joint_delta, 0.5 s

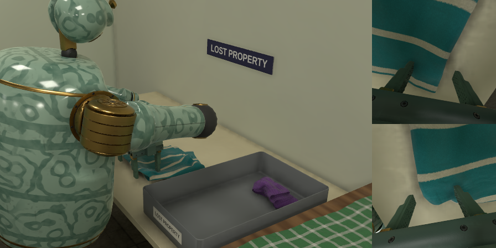R joints 88 -11 -104 86 104 -94 39, 366 127 34, 4 0 -100, 100 0 4, 72. L joints 63 65 -77 128 93 -99 4, 377 271 33, 4 0 -100, -100 -1 -4, 73. Torso joints 263. Base. Camera -215 -983 704, 51 77 -37, 84 -55 1

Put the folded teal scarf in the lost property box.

R468498484478463521482500 L468488494472450536476500 B500500500
